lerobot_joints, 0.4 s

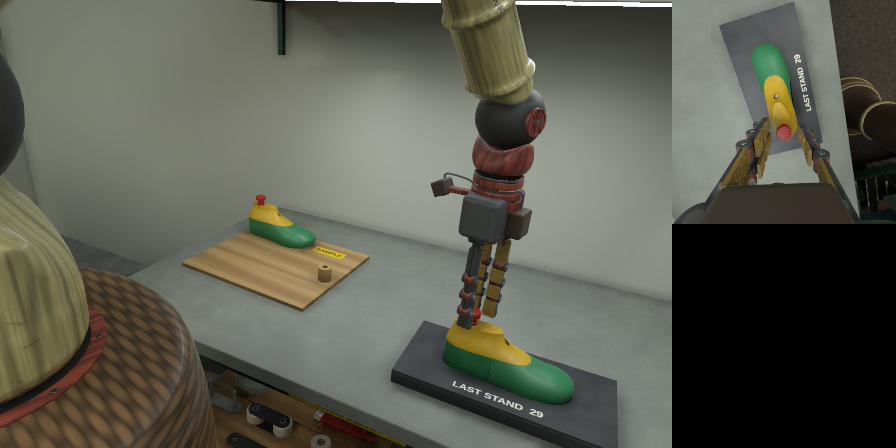R joints 17 24 36 86 1 34 72, 580 -168 122, 0 1 -100, -100 0 0, 43. Torso joints 350. Camera -13 -398 495, 70 60 -38, 66 -75 4
{"j1.pos": 17.2, "j2.pos": 23.9, "j3.pos": 36.0, "j4.pos": 86.1, "j5.pos": 0.6, "j6.pos": 33.9, "j7.pos": 72.0, "grip.pos": 32, "t1.pos": 349.7}

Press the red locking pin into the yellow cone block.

{"j1.pos": 17.3, "j2.pos": 23.4, "j3.pos": 35.8, "j4.pos": 86.3, "j5.pos": 0.6, "j6.pos": 34.4, "j7.pos": 72.0, "grip.pos": 63, "t1.pos": 349.7}
